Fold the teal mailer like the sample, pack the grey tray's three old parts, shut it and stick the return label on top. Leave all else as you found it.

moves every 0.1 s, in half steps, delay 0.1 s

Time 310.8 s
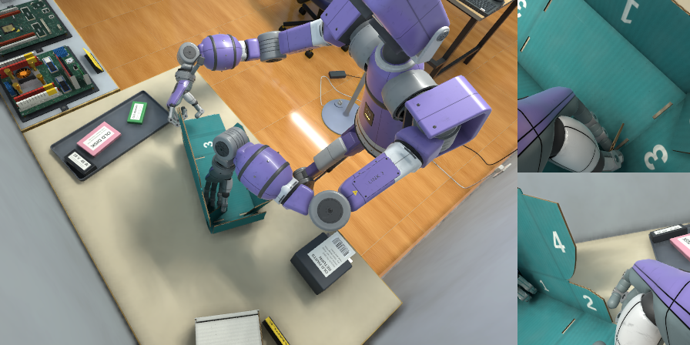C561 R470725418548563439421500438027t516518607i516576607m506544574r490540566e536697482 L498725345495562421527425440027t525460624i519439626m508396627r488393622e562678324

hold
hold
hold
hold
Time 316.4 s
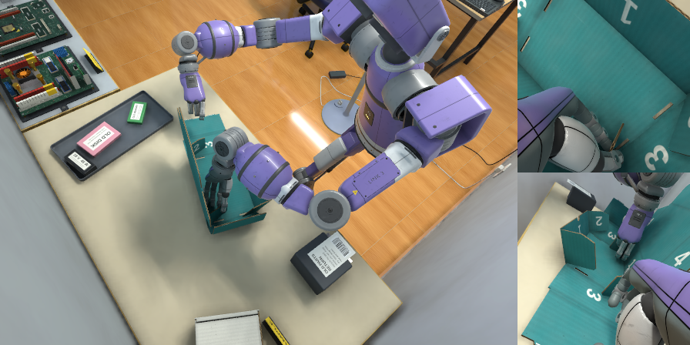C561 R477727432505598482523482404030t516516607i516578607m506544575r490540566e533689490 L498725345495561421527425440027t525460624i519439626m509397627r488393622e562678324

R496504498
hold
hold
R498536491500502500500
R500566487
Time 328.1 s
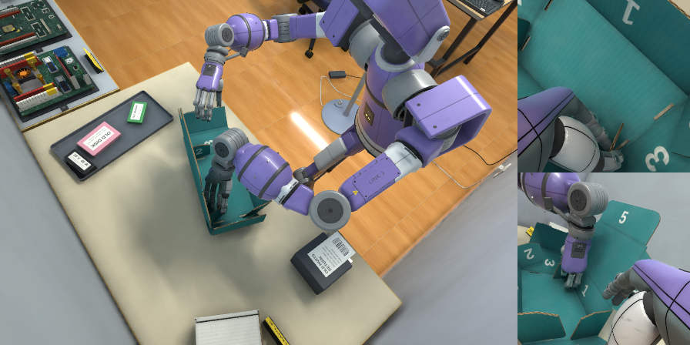C561 R490707420503591458465462415089t515495624i521598625m504598625r487599622e549693504 L498725344495561421527425440027t525460624i519439626m509397627r488393622e562678324

R498504517497536490500e531486534
R496504518497536490500
R496504518497534490500
R499504518497536490500
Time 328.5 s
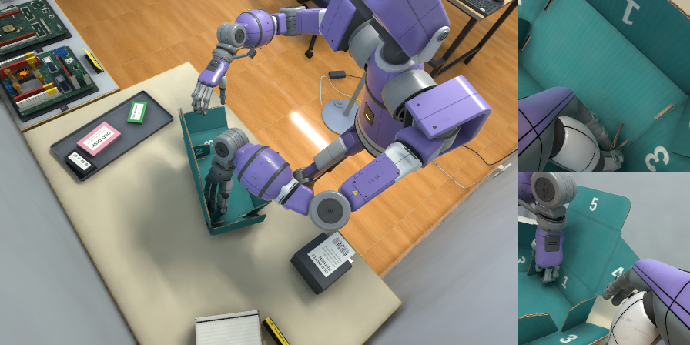C561 R490707425498590456441463428089t515495624i521598625m504598625r487599622e556690511 L498725344495561421527425440027t525460624i519439626m509397627r488393622e562678324

R499504518497536490500
R499508518499536488500
R499512518498536487500
R500516517497536490500
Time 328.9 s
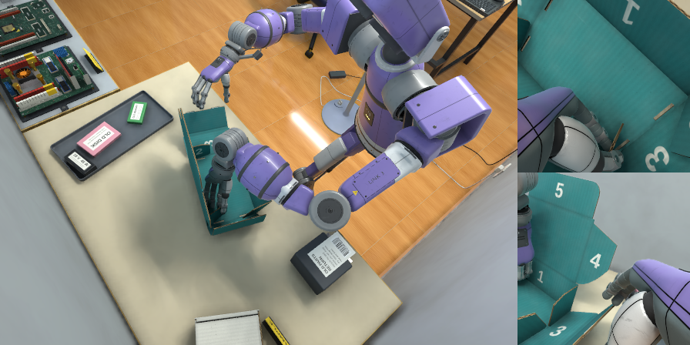C561 R490708430493589455421468447089t515495624i521598625m504598625r487599622e563690515 L498725344495561421527425440027t525460624i519439626m509397627r488393622e562678324

R500518517499536488500
R502518519499536488500
R502518519499534488500
R500512510500520493500
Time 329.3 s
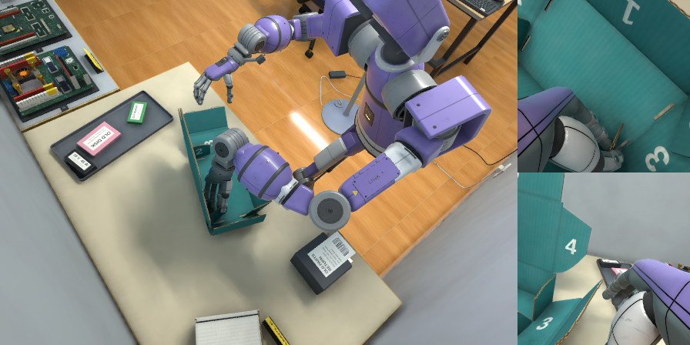C561 R491712434489589456408474471089t515495624i521598625m504598625r487599622e570696513 L498725344495561421527425440027t525460624i519439626m509397627r488393622e562678324

hold
hold
hold
R514528485498496497500
R531554474495492494500
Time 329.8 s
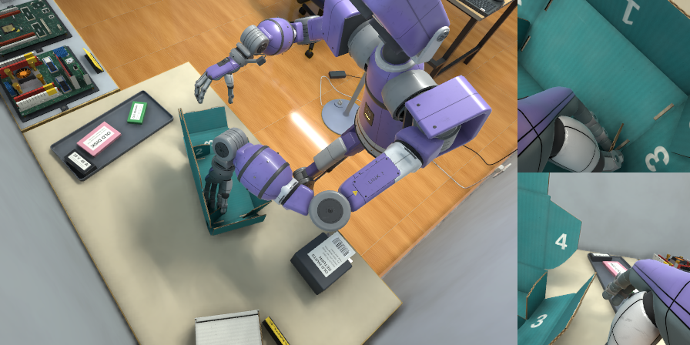C561 R491713435488589456406476476089t515495624i521598625m504598625r487599622e572699511 L498725344495561421527425440027t525460624i519439626m509397627r488393622e562678324

R538566471494492492500
R539562466494494492500
R536542441499508496500
R529514421507522500500
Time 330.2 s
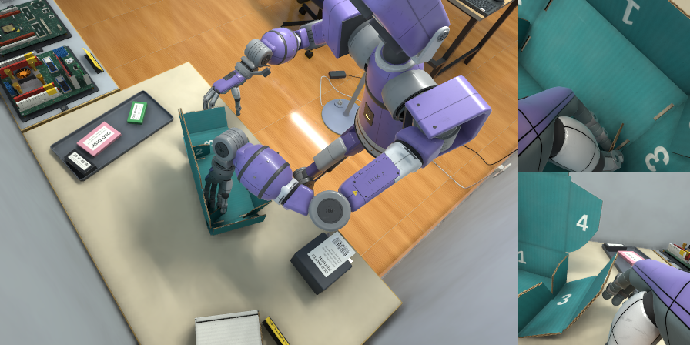C561 R499724430495588452406479472089t515495624i521598625m504598625r487599622e579703509 L498725344495561421527425440027t525460624i519439626m509397627r488393622e562678324

R519498428508526501500
R512496449506524501500
R508500464504520499500
R508500464506520501500
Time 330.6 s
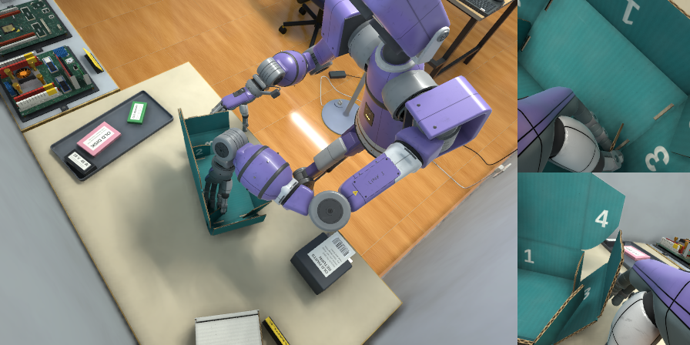C561 R504726417487589457403480487089t515495624i521599625m504598625r487599622e583716491 L498725344495561421527425440027t525460624i519439626m509397627r488393622e562678324

R509500458507526500500
R509496451509532498500
R498492454511526494500e480518413
R485488464511516492500e447504445
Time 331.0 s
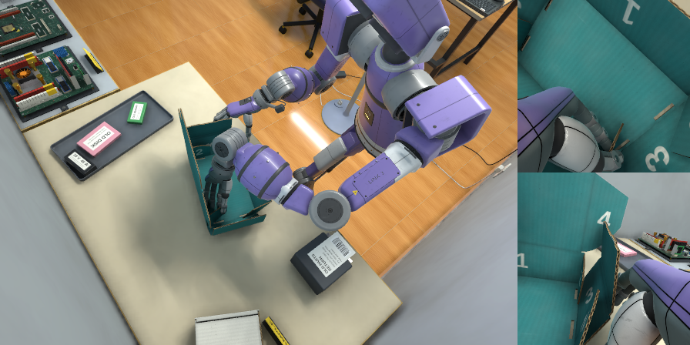C561 R506725409479591464402480506089t515495624i520599625m504598625r487599622e585723473 L498725344495561421527425440027t525460624i519439626m509397627r488393622e562678324

R475484474506506495500t501501500i501499500e446498471
R474484479504496505500e464498489
R477484482502488516500t502501500i502500500
R480484480500482523500e502500516
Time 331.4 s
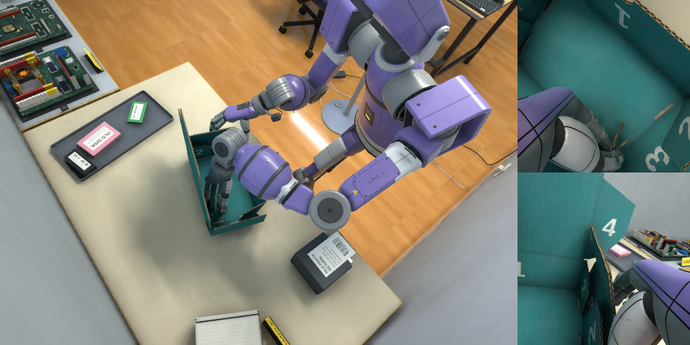C561 R503722404478593470402481511089t514494624i520598625m504598625r487599622e577723465 L498725344495561421527425440027t525460624i519439626m509397627r488393622e562678324

R486486481498476524500t502502500
R494492482497470520500t502503501
R497496482496464515500t503504501
R497498482496462511500t503505501
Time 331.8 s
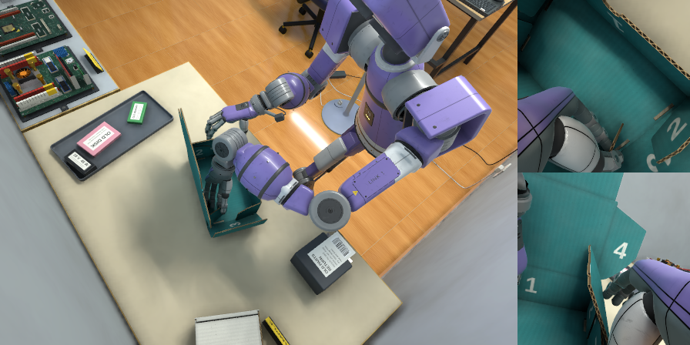C561 R500718400469588465406466496091t514493623i521598625m504598625r487599622e577722471 L498725344495561421527425440027t525460624i519439626m509397627r488393622e562678324

R497500482497462502500t503506502
R497504480499462496500i501499501
R497506480500460493500t503507502
R497508480503462490500t503508502i501498501
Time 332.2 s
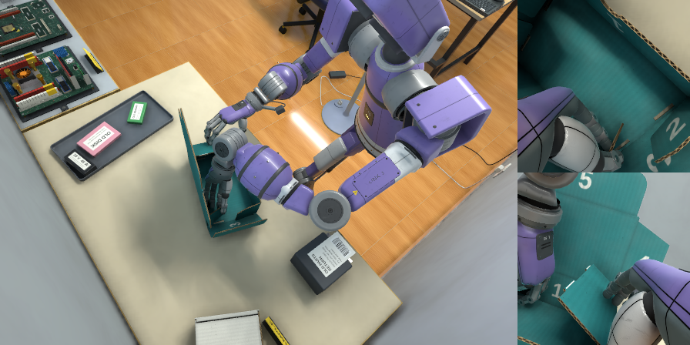C561 R500718397477587456412462471093t515492624i521600625m504599625r487599622e570717483 L498725344495561421527425440027t525460624i519439626m509397627r488393622e562678324

R497510480509466488500t502506502i500499501r500499500
R496512478517472490500t500508502i499497501m501496501r500495500
R497516480527478490500t499512502i499495501m501494501
R498518481536486491500t500519502i499491501m500493501
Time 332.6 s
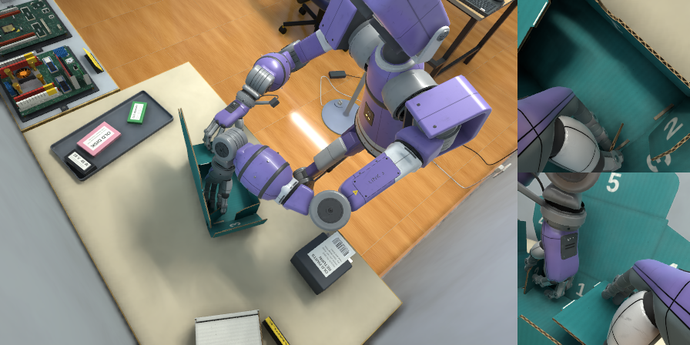C561 R501718394491590457420468449090t516494625i522598626m504600625r487600621e558710488 L498725344495561421527425440027t525460624i519439626m509397627r488393622e562678324

R498518484539494496500t500523501i499490500m500494500
R498516487539498498500t501516501i500494500m500497500
R496520488526500498500t500511501i500500499r500493501
R494524492t500506500i500505499m500502500
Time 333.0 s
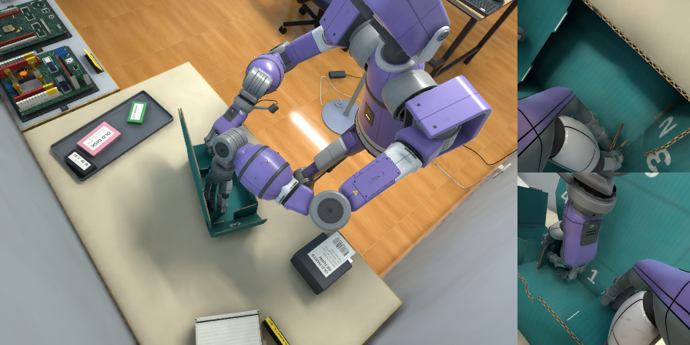C561 R502720392495598481423484438073t515502626i521587627m504592625r487600621e547707481 L498725344495561421527425440027t525460624i519439626m509397627r488393622e562678324

R494522495t500503500i500506499m500503500
Rt499501500i500505500
R494510499t499500500i500504500m500502500
Rt499500500i500503500
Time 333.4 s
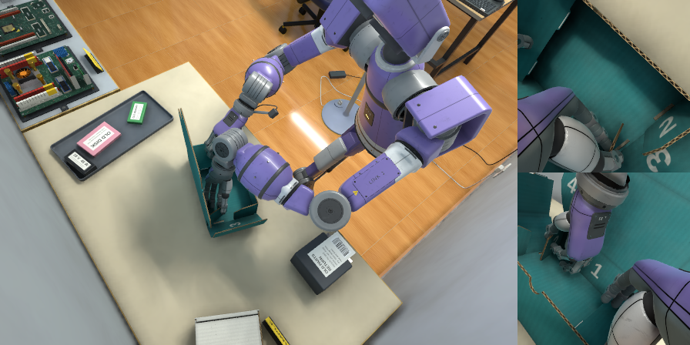C561 R502722392495599485423487437080t516499625i521593626m504595626r488596621e546708479 L498725344495561421527425440027t525460624i519439626m509397627r488393622e562678324

Rt499499500m500501500
Ri500502500m500501500
R496512498505500496500t499499500
R499516498506500495500
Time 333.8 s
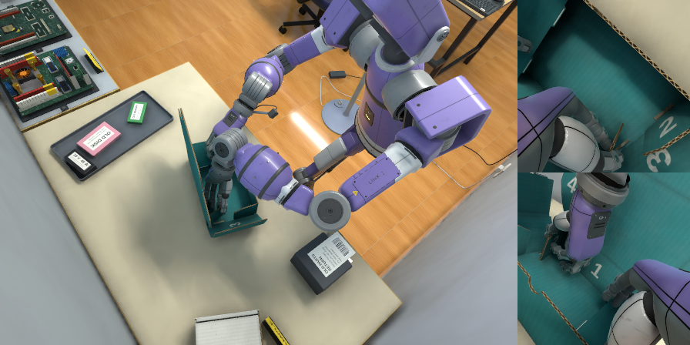C561 R502722392495599485423487437084t516497625i521597626m504596626r488595621e546708479 L498725344495561421527425440027t525460624i519439626m509397627r488393622e562678324

R500518497508500494500
R502520496508498494500t500502500i500499500m500501500r500504500
R502518496508498494500t500504500
R502518496508500494500i500499500
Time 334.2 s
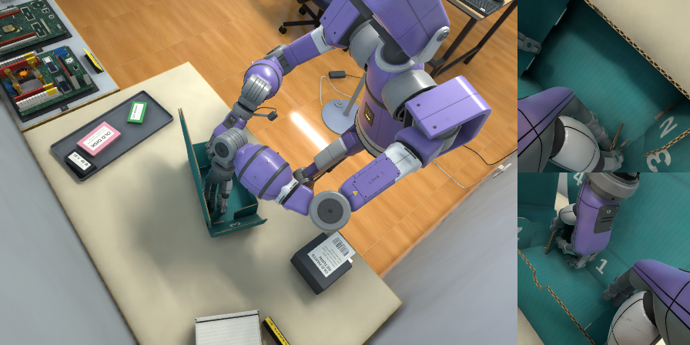C561 R502725391498599489424491435084t515498625i521596626m504597626r488598621e545708478 L498725344495561421527425440027t525460624i519439626m509397627r488393622e562678324

R499516496508500494500t499496499i500502499m500502500
R499516496508498494500t499494499r499499501
R502514496508498494500t499494499
R502514496506500495500i500501500r499498501
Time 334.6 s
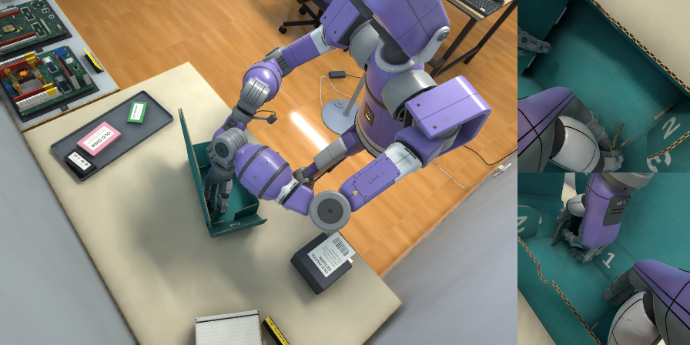C561 R503727391501600494425497434088t515495624i521598625m504599626r488601621e544708476 L498725344495561421527425440027t525460624i519439626m509397627r488393622e562678324

R501516494506500495500r499497500
R499516496508502494500r499496500
R502514496507502492500
R502514496507502492500t501501501
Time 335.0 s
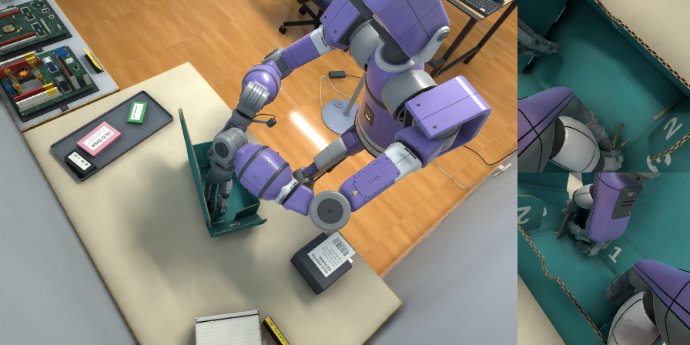C561 R504730391504600499424503435091t514493624i521598626m504599626r488600621e544708474 L498725344495561421527425440027t525460624i519439626m509397627r488393622e562678324

R500514497507502492500
R500512497510504493500t501502501r499498501
R500514497508504491500t500504501
R499518496507504490500
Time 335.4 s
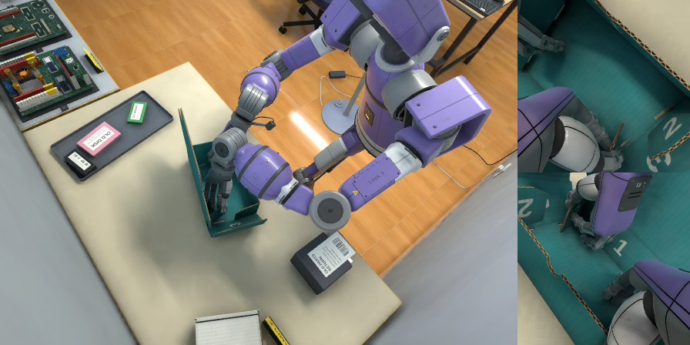C561 R506731391509599504424510436092t515492624i521598626m504599626r487599621e542708471 L498725344495561421527425440027t525460624i519439626m509397627r488393622e562678324

R498520497504504489500t500505500
R499516498504504492500
hold
R500514500504500495500t500501500
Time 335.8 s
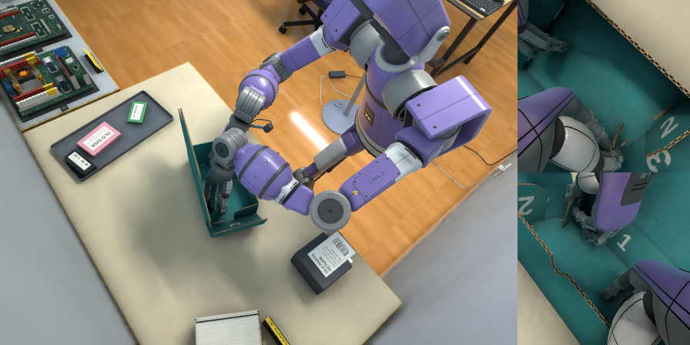C561 R506733391514599506423515438087t515497624i521598626m504599625r487598622e542708469 L498725344495561421527425440027t525460624i519439626m509397627r488393622e562678324

Rr499500500
hold
Rt500499500
R498518501
R498520501t500499500m501499502
Rr500501500
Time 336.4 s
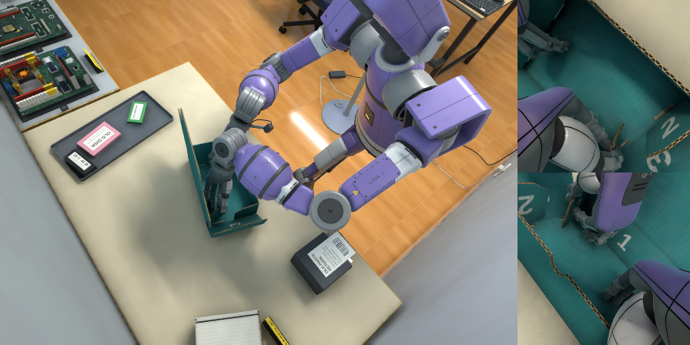C561 R506733391514599506423514438088t515496624i521598626m504599624r487598622e542708469 L498725344495561421527425440027t525460624i519439626m509397627r488393622e562678324

R500520500m501500502
hold
hold
L505510484t497474488i501523491m499498499
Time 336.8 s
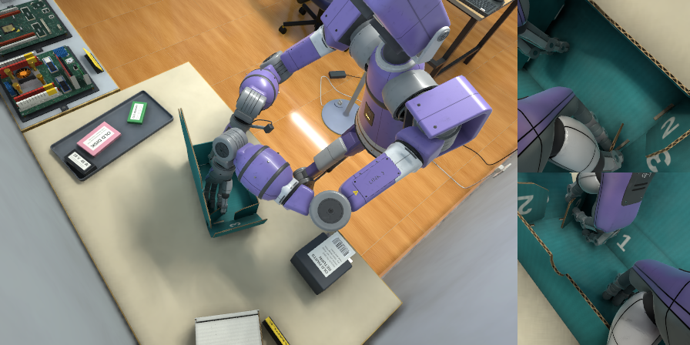C561 R506733391513599505423513438088t515495624i521598626m504598625r488599622e542708469 L498725344495561421527425440027t525460624i519439626m509397627r488393622e562678324

R501522502 L505496484t498494498i500506499m500499500
R501524502m501501502r499500499 L506486485t499501500i499500500m500502501
L506472495i498499500
Rm501504503 L506444501t500500499i499499499m500501500
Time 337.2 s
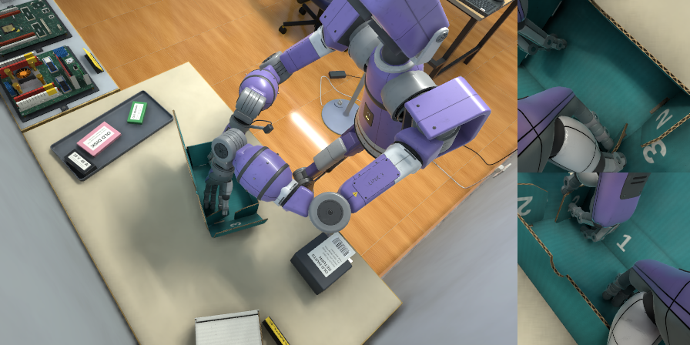C561 R505733390512599505423513438088t515494624i521598626m504596625r488599622e542708469 L499723342497560420526423442031t526463625i520437627m509396627r488393622e562678323

L505426504499500496500t500502500i499498499
Rm501505503 L506442498514500499500t497512500i499491499m498499499
Rt499501501m502506502 L505466494528502501500t494519501i500486499m497498499
L504482489537502502500t492520500i501485499m497497498
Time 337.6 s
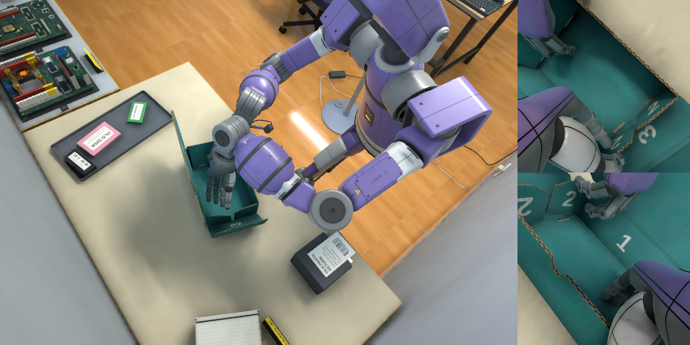C561 R505733390512599505423513438087t515495624i521598626m504596625r488599621e542708469 L500711342498562421525424440035t525466624i519434626m508397627r488393622e561673322

Rm502507502r499500501 L503484490538504501500t493514500i502490500m497498499
Rr499500501 L503484490538504501500m498498499
R502524503m502507502 L503484488538504501500
Rt501503501m502507501 L503486488540502503500t499501500
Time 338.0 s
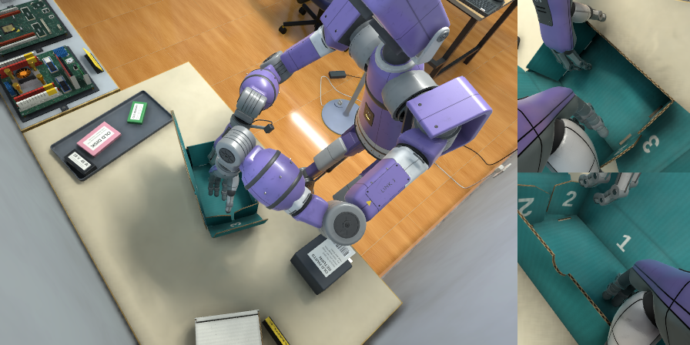C561 R506733390512599505423512438089t514494625i521598626m504597626r488600622e542708470 L502707341495581441524444421063t516485625i521420626m505394625r488393622e567673315

Rm502508501 L503486488540502503500
Rt501503500r498499500 L504486489538504501500m500501500r500501500e526504478
L502486489538504501500m500502500r500502500
Rt500503500r498498500 L502488489537502502500m500504500r500503500
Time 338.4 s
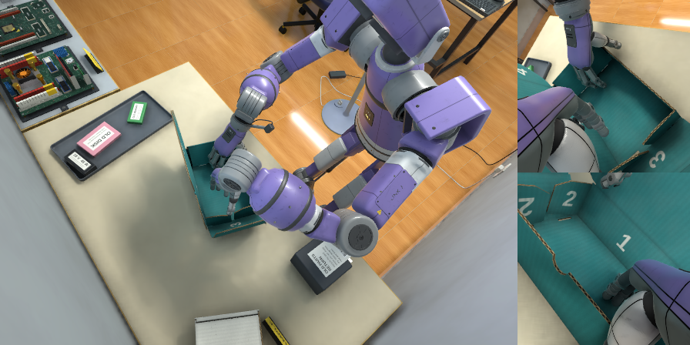C561 R506733391512599505422512438089t515494625i521598626m504597626r488600622e542708470 L503704340492594467522469407065t516486625i521419626m504394625r488393622e573675310

Rm502509501 L504490485537502502500m500504500r500504500
Rt500501500m502510500 L506488461536502505500m500504500r500504500
L509488436534500509500m500504501r500504500
Rt499500499r499498500 L510486423534498512500m500505501r500504500
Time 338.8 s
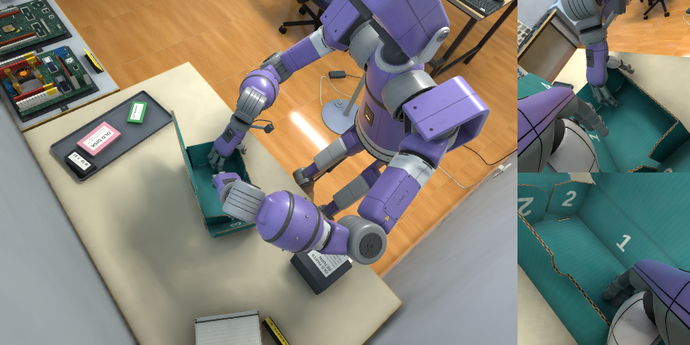C561 R506733390512599505422512438086t515497625i521598626m504597625r487600622e542708470 L504701337489599494521497402062t516486625i521419626m504398625r488398622e578677307

Rt499499500m501510501 L511490422533498510500m500505500r500505500
Rm501511501 L517500412525496506500m500505500r499505500
Rt499499500 L522512406517494502500m500504500r499504500
L526516401514492502500m500504500r500504500
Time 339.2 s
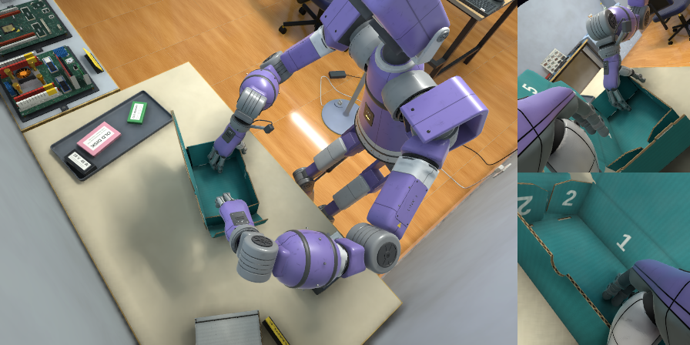C561 R506733390512599505422513438087t515495624i521598626m504597625r487599621e542708470 L507698321482597517522520405059t516486625i521419626m504404625r488404622e585678302

Rm502511501 L527516405513492500500m500504500r500504500
Rm502512501 L517512440m500504500r500505500
L503506480m500505500r500505500
Rr500498501 Lm500505500r500504500
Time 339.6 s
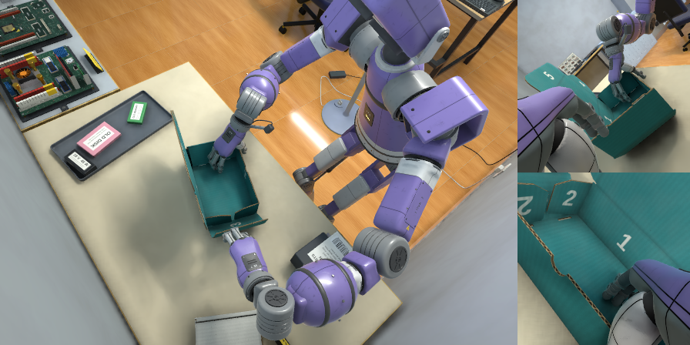C561 R506733390512599505422513438088t515495624i521598626m504597625r487599621e542708470 L513701303479595524526529408057t516486625i521419626m504409626r487409622e588676300

Rm502513501 Lm500505500r500504500
Lm500504500r500504500
Rt500499500 Lm500504500r500505500
Rm501514500 L498518497507500502500m500504500r500505500
